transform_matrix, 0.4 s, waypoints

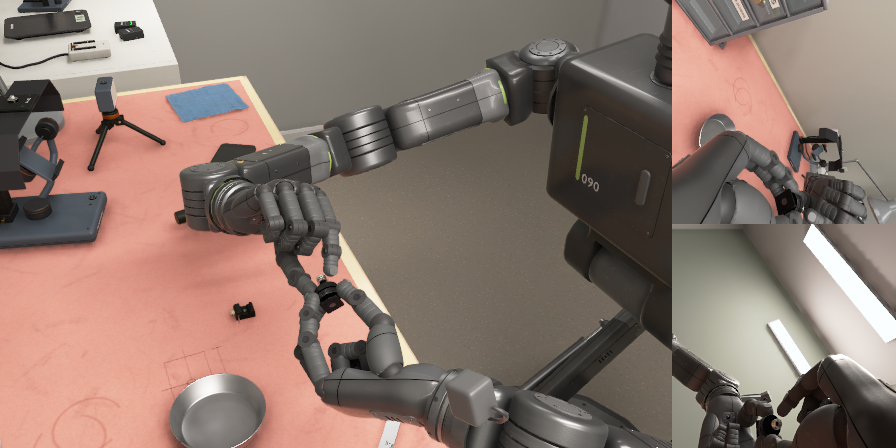R 591 97 221, 9 96 -28, -47 28 83, 10, tips 15 29 124, 15 64 125, 6 44 74, -10 40 66, -21 39 60. L 594 130 214, -8 -97 23, -84 19 51, 15, tips 14 -30 124, 22 -59 126, 6 -60 125, -10 -43 56, -22 -42 51. Camera 771 526 616, -34 -74 -58, -91 42 0
right matrix: -0.876 -0.474 0.086 0.591 -0.059 0.283 0.957 0.097 -0.478 0.834 -0.276 0.221; gripper: 0.010; thumb: 0.015 0.029 0.124; index: 0.015 0.064 0.125; middle: 0.006 0.044 0.074; ring: -0.010 0.040 0.066; little: -0.021 0.039 0.060
left matrix: 0.536 -0.840 -0.082 0.594 0.149 0.190 -0.970 0.130 0.831 0.508 0.227 0.214; gripper: 0.015; thumb: 0.014 -0.030 0.124; index: 0.022 -0.059 0.126; middle: 0.006 -0.060 0.125; ring: -0.010 -0.043 0.056; little: -0.022 -0.042 0.051

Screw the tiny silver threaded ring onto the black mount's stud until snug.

right matrix: -0.862 -0.501 0.078 0.590 -0.078 0.284 0.956 0.096 -0.501 0.818 -0.284 0.222; index: 0.015 0.065 0.125; ring: -0.010 0.040 0.067; little: -0.021 0.039 0.059
left matrix: 0.536 -0.840 -0.082 0.594 0.149 0.190 -0.971 0.129 0.831 0.508 0.227 0.214; gripper: 0.000; thumb: 0.017 -0.054 0.115; index: 0.021 -0.045 0.120; middle: 0.005 -0.050 0.120; ring: -0.011 -0.042 0.056
